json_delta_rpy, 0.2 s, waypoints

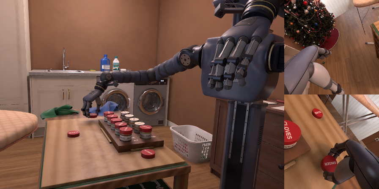R 456 -558 45, 0 0 -100, 99 14 0, 41, tips 15 17 124, 24 74 125, 5 74 125, -10 40 64, -21 39 58. L 545 225 302, 0 0 -100, -100 0 0, 96, tips 15 12 123, 21 -106 124, 4 -106 125, -13 -107 122, -28 -104 102. Base. Camera 956 428 334, -64 -75 -16, -76 65 4

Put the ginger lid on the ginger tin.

{"right": {"position": {"x": -8.1, "y": 59.5, "z": 52.9}, "rotation": {"roll": 0.0, "pitch": 0.0, "yaw": 0.2}, "grip": 0.27, "thumb": {"thumb_x": 4.5, "thumb_y": 44.1, "thumb_z": -16.9}, "index": {"index_x": -3.0, "index_y": -23.0, "index_z": -6.0}, "middle": {"middle_x": -0.1, "middle_y": -22.3, "middle_z": -8.0}, "ring": {"ring_x": 0.1, "ring_y": -0.1, "ring_z": -4.5}, "little": {"little_x": 1.1, "little_y": 1.0, "little_z": -3.4}}, "left": {"position": {"x": 0.0, "y": 0.6, "z": -0.6}}, "base": {"forward": -0.1, "left": 0.0, "turn_left": 0.0}}
